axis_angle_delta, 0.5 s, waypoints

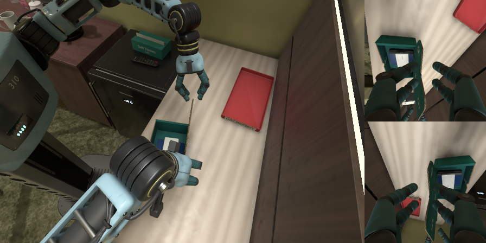R 558 -109 1087, 26 31 -91, -95 26 -19, 25, tips 19 -21 131, 19 21 131, -19 21 131, -19 -21 131. L 580 144 1087, 20 -35 -91, 98 8 19, 25, tips 19 21 131, 19 -21 131, -19 -21 131, -19 21 131. Base. Camera 549 -254 1534, 0 54 -84, 100 7 4

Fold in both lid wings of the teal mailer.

right position: -0.3 0.0 -4.3; rotation: 0.42 0.39 -0.82 1.8; gripper: 0.8; thumb: 0.0 0.9 -0.2; index: 0.0 -1.3 -0.3; middle: 0.0 -1.5 -0.3; ring: 0.0 1.3 -0.3
left position: -0.3 0.1 -4.4; rotation: -0.19 0.28 0.94 1.6; gripper: 0.4; thumb: 0.0 -0.9 -0.1; index: 0.0 0.9 -0.2; middle: 0.0 0.9 -0.2; ring: 0.0 -0.9 -0.2
